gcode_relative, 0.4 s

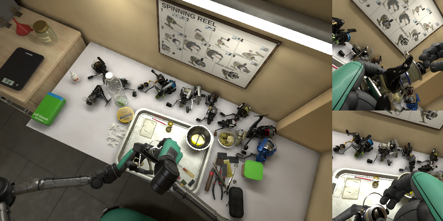R 525 -4 267, -6 40 -92, 94 -29 -18, 21, tips 15 29 124, 24 64 125, 6 65 125, -10 40 66, -21 39 60. L 497 15 173, 20 -98 -5, -98 -20 -1, 75, tips 16 -1 125, 23 -94 125, 6 -88 125, -10 -43 54, -22 -42 51. Base. Camera 399 -78 1039, 34 12 -93, 35 -94 0

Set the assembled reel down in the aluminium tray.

T1 G91 G1 X-0.3 Y0.9 Z0.7 A-2.6 B-14.3 C39.3 S20.9
T2 G91 G1 X0.0 Y0.0 Z0.0 A0.0 B0.0 C0.0 S59.9
